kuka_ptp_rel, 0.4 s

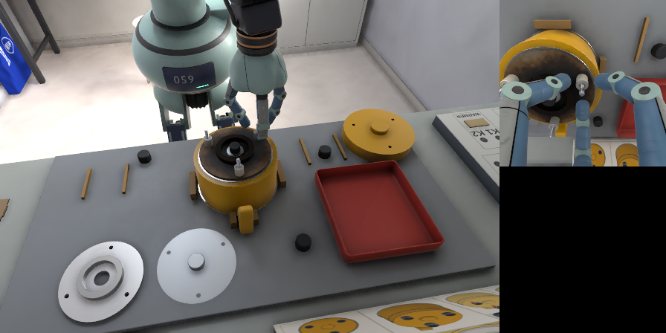R joints -16 23 107 -3 42 -42, 440 131 138, 1 1 -100, 50 86 1, 32, tips 0 -24 147, 21 12 146, -21 12 146. Torso joints 273. Base. Camera 881 52 518, -66 9 -74, 16 99 -2

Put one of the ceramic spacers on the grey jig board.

PTP_REL {A1 0.18, A2 1.50, A3 0.38, A4 -0.08, A5 -1.89, A6 -0.06}
GRIP(32.2)
